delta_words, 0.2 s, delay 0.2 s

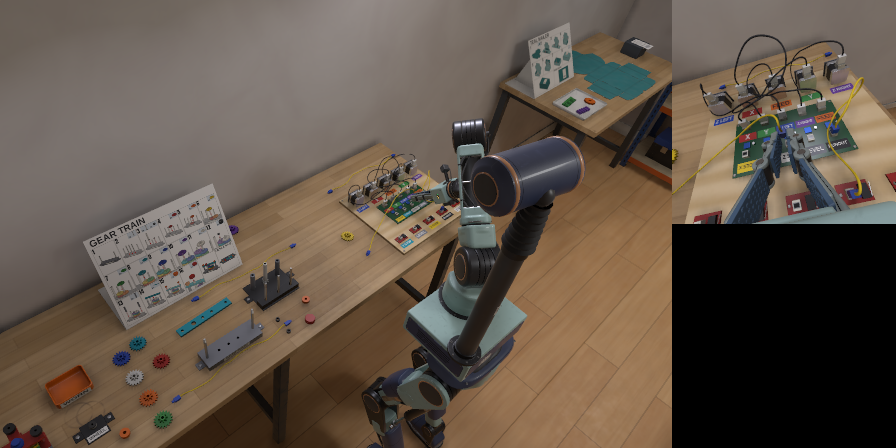R 437 1303 1477, -49 70 52, 73 1 68, 11. Base. Camera 1384, 7 71 70, 100 -9 0

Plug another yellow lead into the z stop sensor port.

R close 11
